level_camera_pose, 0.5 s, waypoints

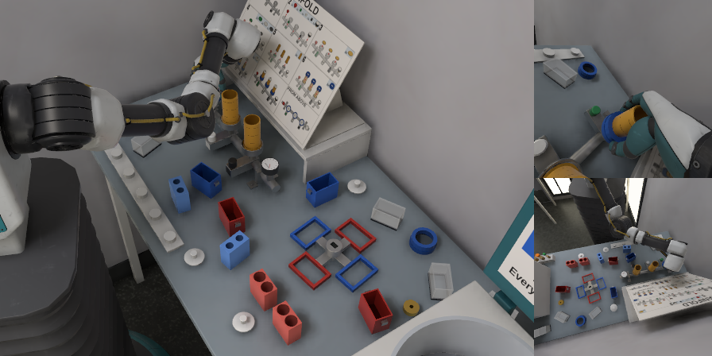R -151 1075 1292, 0 100 0, -83 0 56, 56, tips 15 10 125, 21 81 125, 4 81 126, -12 81 122, -28 82 109. Base. Camera 1186, 0 74 67, 100 0 0
R462769573500600500417500556056t500500500i500500500m500500500r500500500l500500500 B500500500

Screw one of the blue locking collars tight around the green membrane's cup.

R462769573500600500470500595038t501518498i500490499m500494498r500495500l500496500
